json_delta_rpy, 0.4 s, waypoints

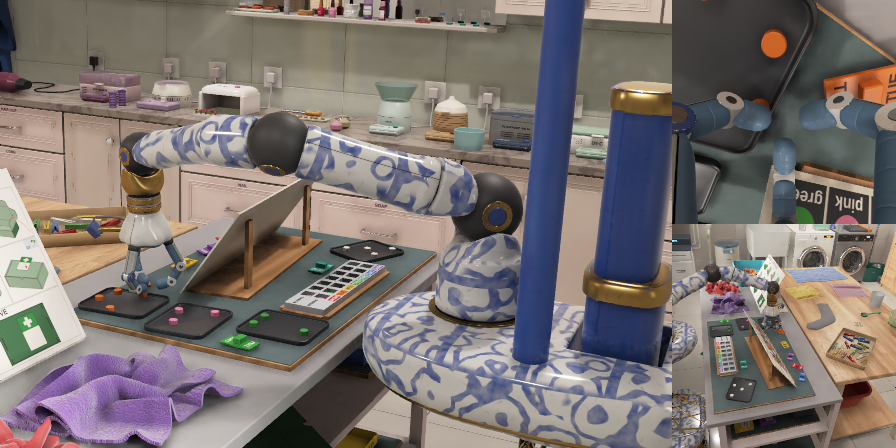R 651 61 23, -2 -5 -100, -1 -100 5, 24, tips 0 -19 132, 18 10 133, -17 10 133. Base. Camera -312 1440 608, 39 -88 -26, -91 -41 4

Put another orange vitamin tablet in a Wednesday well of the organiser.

{"arm": {"position": {"x": -1.0, "y": 2.0, "z": -2.1}, "rotation": {"roll": 0.0, "pitch": -0.1, "yaw": 0.0}, "thumb": {"thumb_x": 0.0, "thumb_y": -1.7, "thumb_z": 0.5}, "index": {"index_x": -0.1, "index_y": 0.0, "index_z": 0.1}, "middle": {"middle_x": 0.1, "middle_y": 0.0, "middle_z": 0.1}}}
